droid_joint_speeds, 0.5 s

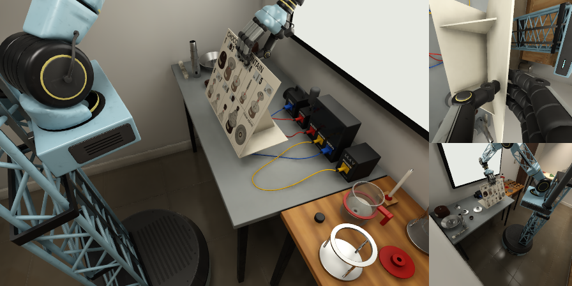R joints -23 49 -37 91 -152 -91 -10, 621 26 1152, -61 18 -77, -74 20 64, 0, tips 0 -11 175, 30 9 177, 0 9 178, -30 10 178. Torso joints 675. Base. Camera 119 -599 1562, 33 61 -72, 84 -54 -6

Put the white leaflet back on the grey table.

[0.27, 0.26, 0.02, -0.35, -0.05, -0.09, -0.17, 1.00, 0.000, 0.000, 0.000, 0.000, 0.000, 0.000, 0.000, 0.000, 0.000, 0.000, 0.000, 0.000, 0.000, 0.000, 0.000, 0.000]
